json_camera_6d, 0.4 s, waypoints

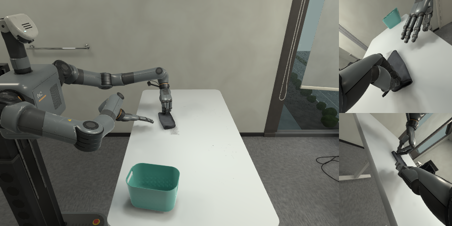R -189 100 1293, 21 88 43, 79 -41 45, 27, tips 58 103 74, 33 140 100, 6 153 102, -22 144 97. L -32 -12 1448, 1 90 43, -26 -42 87, 0, tips 14 -38 123, 23 -44 123, 6 -49 125, -13 -48 121. Camera 711, -1 -88 -47
{"right": {"position": [-0.189, 0.100, 1.293], "rotation": [-0.574, -0.243, 0.782, 0.790, -0.414, 0.452], "gripper": 0.027, "thumb": [0.058, 0.103, 0.074], "index": [0.033, 0.140, 0.100], "middle": [0.006, 0.153, 0.102], "ring": [-0.022, 0.144, 0.097]}, "left": {"position": [-0.032, -0.012, 1.448], "rotation": [-0.967, 0.116, -0.228, -0.256, -0.417, 0.872], "gripper": 0.000, "thumb": [0.014, -0.038, 0.123], "index": [0.023, -0.044, 0.123], "middle": [0.006, -0.049, 0.125], "ring": [-0.013, -0.048, 0.121]}}

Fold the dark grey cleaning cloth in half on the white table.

{"right": {"position": [-0.188, 0.100, 1.292], "rotation": [-0.574, -0.244, 0.782, 0.791, -0.413, 0.451], "gripper": 0.028, "thumb": [0.058, 0.103, 0.074], "index": [0.033, 0.143, 0.096], "middle": [0.006, 0.153, 0.102], "ring": [-0.022, 0.144, 0.097]}, "left": {"position": [-0.032, -0.011, 1.448], "rotation": [-0.968, 0.118, -0.222, -0.251, -0.406, 0.879], "gripper": 0.000, "thumb": [0.021, -0.070, 0.107], "index": [0.022, -0.029, 0.115], "middle": [0.006, -0.037, 0.119], "ring": [-0.013, -0.048, 0.121]}}
